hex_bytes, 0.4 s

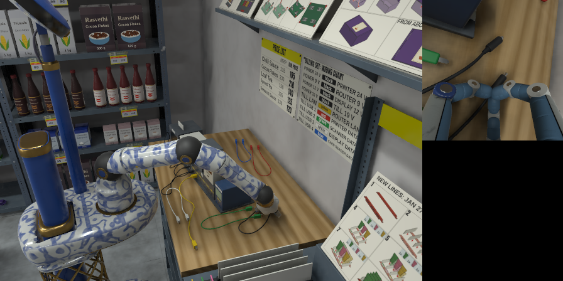R 240 932 1143, 25 76 61, 94 -33 2, 1, tips 0 -9 132, 6 3 130, -7 6 133. Base. Camera 1790, -1 46 89, 100 2 0

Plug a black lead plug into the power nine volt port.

80580A7FC7FF8197E2FFF800800800800800800800800800800800800
